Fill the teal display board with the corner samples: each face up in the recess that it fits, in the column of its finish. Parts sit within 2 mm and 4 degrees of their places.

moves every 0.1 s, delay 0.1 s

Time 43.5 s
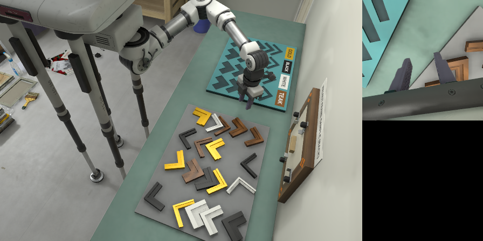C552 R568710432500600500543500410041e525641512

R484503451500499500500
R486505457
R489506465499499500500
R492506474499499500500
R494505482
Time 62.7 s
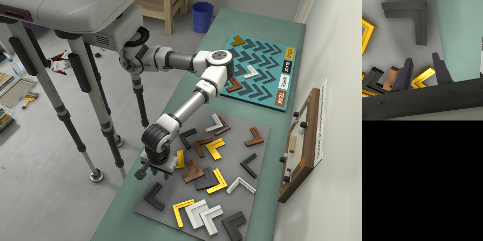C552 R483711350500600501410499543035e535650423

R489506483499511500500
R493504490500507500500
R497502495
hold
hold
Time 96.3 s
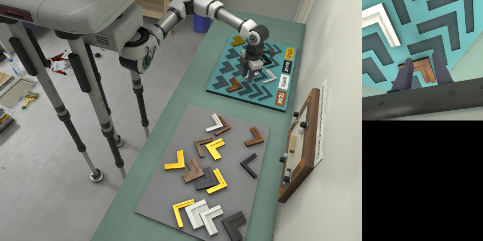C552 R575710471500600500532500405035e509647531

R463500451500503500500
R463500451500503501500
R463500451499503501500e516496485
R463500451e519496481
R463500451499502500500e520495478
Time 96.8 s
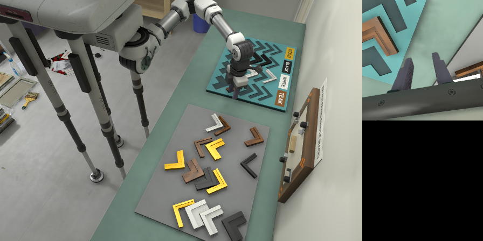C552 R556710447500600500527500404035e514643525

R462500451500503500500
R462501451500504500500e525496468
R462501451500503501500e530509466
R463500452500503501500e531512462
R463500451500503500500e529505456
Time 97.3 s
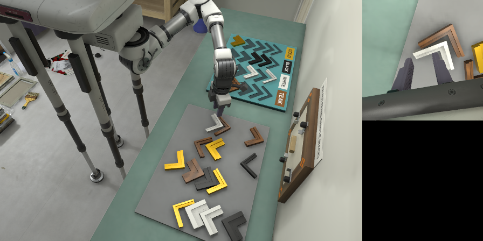C552 R537711422500600500523500403035e526641510

R463500451500503500500e524494450
R462500451499503500500e520492446
R463500452499503500500e517493444
R462500451e515497439
R462500451500503500500e516511437
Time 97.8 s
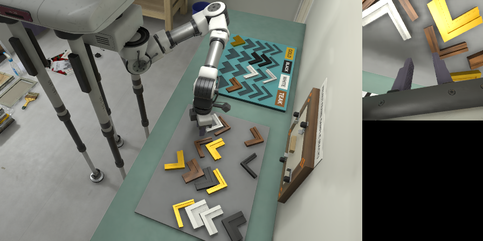C552 R519711398500600500517500402035e538640485

R463501452500503500500e512515436
R465502454500503501500
R469503459499503500500
R473505466499503500500
R480506474
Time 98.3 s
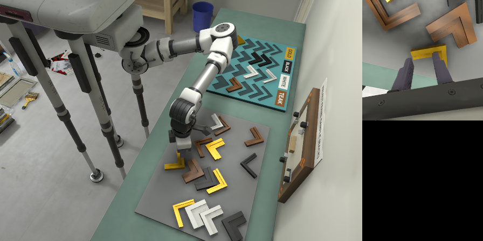C552 R501711375500600500513500401035e542643454

R486505482500502500500
R492504490
R496502496
R499500499
hold
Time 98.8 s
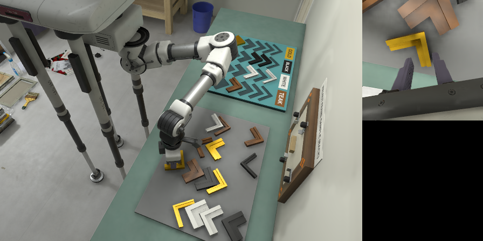C552 R494714367500600501510501400035e540644443

hold
R501505500
R501511500
R500516500
R500517500
R500515500
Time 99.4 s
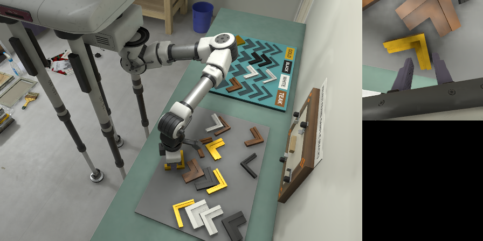C552 R494717367500600500510500400035e540645442

R501512500
R500506500
R500502500
hold
R500500500500500500477
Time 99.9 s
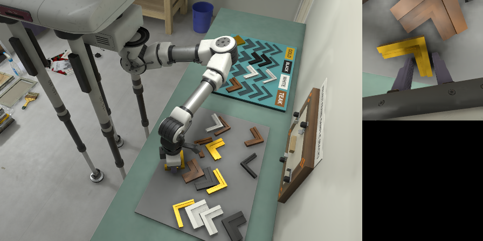C552 R494722367500600500510500400035e541647441

hold
hold
hold
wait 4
R500493500
R501486501
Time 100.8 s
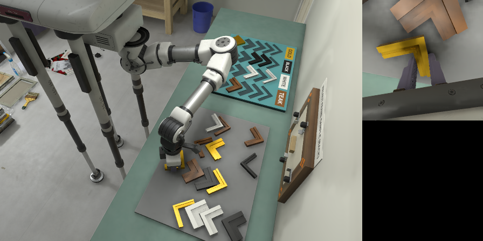C552 R494722367500600500510500400022e541647441

R506480508
R511478518
R520483532500499500500e505496543
R526489543500498500500
R531496549500497501500
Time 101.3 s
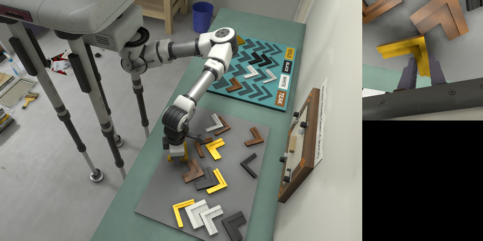C552 R497714371500600500510500400022e541644451

R532498551
R531500551501498500500
R531500550501497500500
R531500550501497500500e485509562
R532500550500497500500e480510561
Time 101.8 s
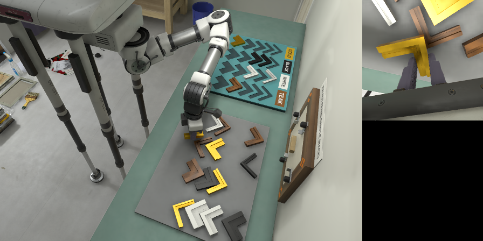C552 R514712398500600499515500401022e539645484

R532500550500498500500e475508560
R532500551501497500500e472507555
R531500551501497500500
R532500550
R532500550500498500500
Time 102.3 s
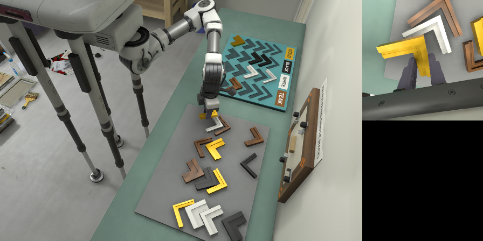C552 R530712423499600499520500402022e527649513

R532500550500497500500
R531500550500497500500
R531500550501498500500
R531500550501498500500e473510524
R532500550501497499500e476508519
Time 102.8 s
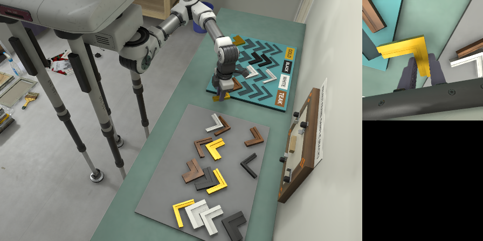C552 R546712448499600499523499403022e511653531

R532500550500497499500
R531500551500497500500
R531500550500497500500
R532500550
R532499550501498499500
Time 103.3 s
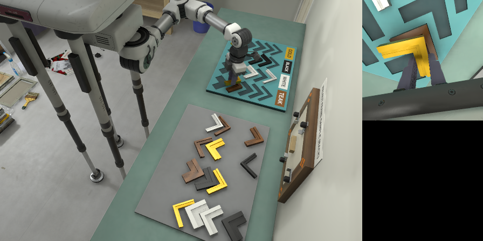C552 R561712473499600499528499404022e500656539

R531499550501497499500
R531499550
R531500550500497500500
R532500550500497500500
R532500550
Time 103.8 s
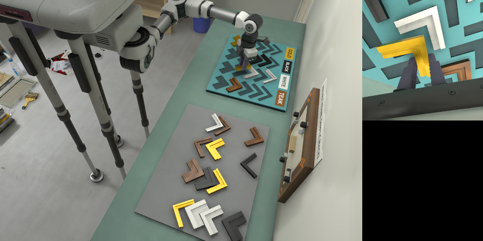C552 R577712498499600499532499405022e498657540

R532499550501498499500
R531499549501497499500
R531499549501497499500
R532500549501497499500
R531502547
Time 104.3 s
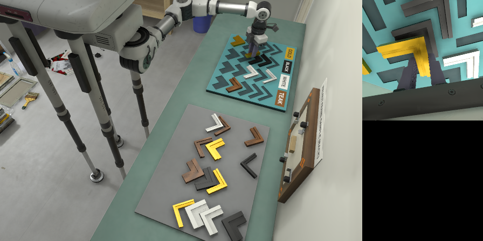C552 R593712524499600499536499407022e505658536

R528504543500498499500
R524507536500498499500
R519509528501498499500
R512511516
R506511507501499500500
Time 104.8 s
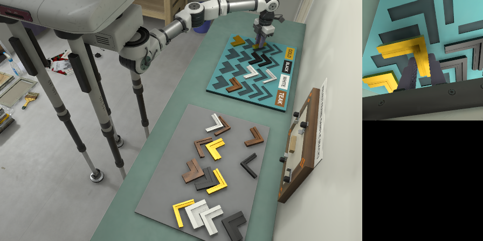C552 R605715544499600498540499408022e518661526

R502507501
R501503500
hold
hold
R501504499
R501507499
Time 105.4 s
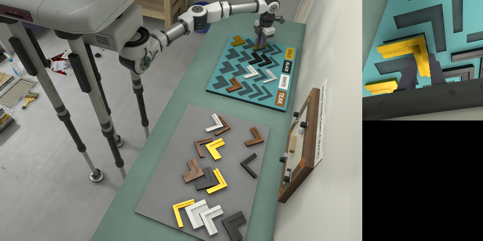C552 R607718546499600499541500409022e520663524

R501509500
R500507500
R500506500
R500505500
hold
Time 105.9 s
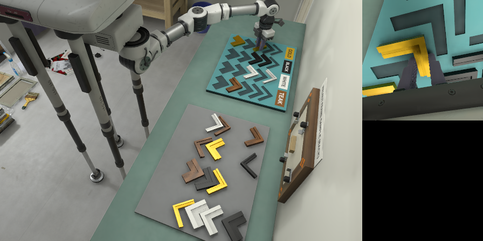C552 R607722546499600499541499409022e520664524

hold
hold
hold
R500502500500500500510
R500502500500500500507
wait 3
R500501500
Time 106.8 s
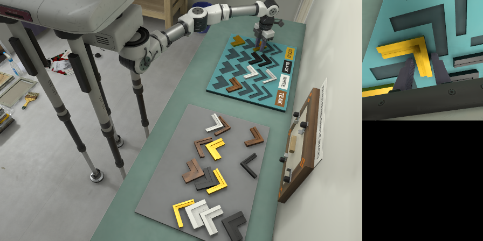C552 R607722546499600499541499409029e520665524

R500497500
R500491500
R498483496500501500500
R493476488500503500500
R487475475500506500500
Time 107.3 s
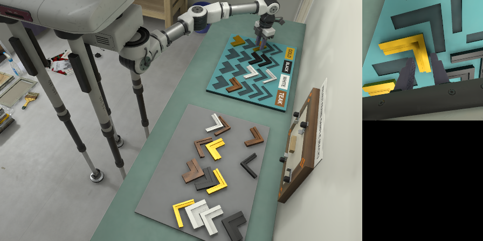C552 R607718545499600499540500408029e520663524

R480481462500509500500
R475490453500511500519e474495522
R473496449500512501500
R472499447499512501500
R472500447499512501500
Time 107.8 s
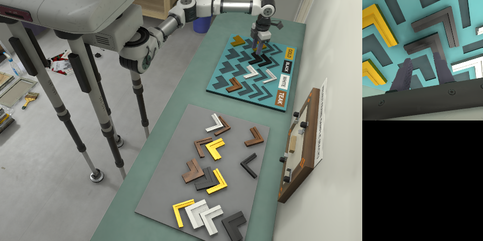C552 R596711524500600500524500403046e508659534

R472500447499513500500
R473501447499513500500
R473501447499513501500
R473501446500512501500
R473500446500512501500
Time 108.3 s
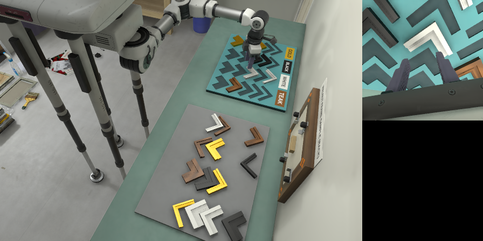C552 R582710498500600500502500400048e502657538

R472500447499513500500e505502497
R473500447499513500500
R473501447499513501500
R473501447500512501500
R472501448500512500500
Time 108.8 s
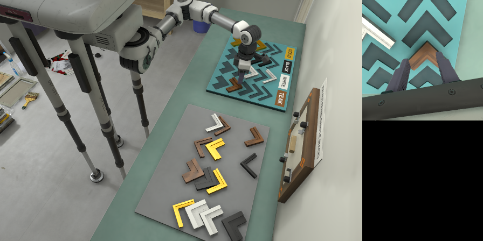C552 R568710472500600500480500402048e505657536

R472500448499512500500
R473500447499513501500
R473500447500513501500
R473500447500513500500e528501475
R472500448499512500500e527499473
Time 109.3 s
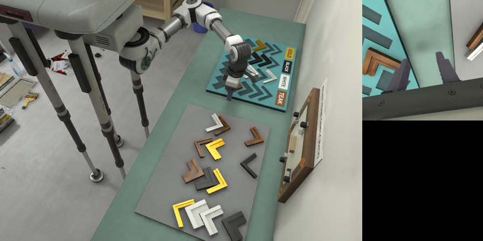C552 R556710448500600500462500408048e515655527

R472500448499512500500e529499467
R473500448500512500500
R473500447500513500500
R473500447499513501500
R472500447499513501500
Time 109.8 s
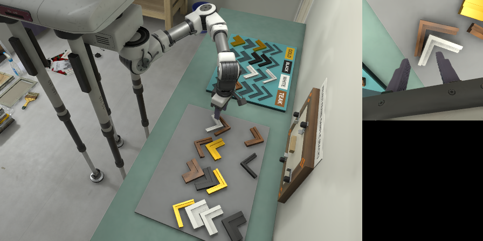C552 R541710419500600500441500420048e530654510

R472500448500512500500
R472500448500512500500
R473500448499512500500
R473500448499513500500
R473501449499513500500
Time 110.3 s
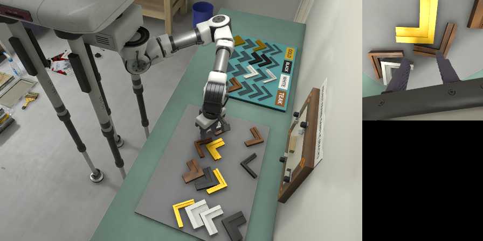C552 R527711393499600500425500434048e541651484

R474502451500513500500e507502443
R478504456500512500500e504504450
R481505464499512500500e502507460
R486505473499510500500
R490505481499508500500
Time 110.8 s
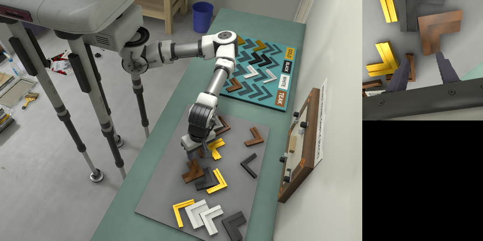C552 R515712371499600500412500452048e544652458

R494504489
R497502495500502500500
hold
hold
hold
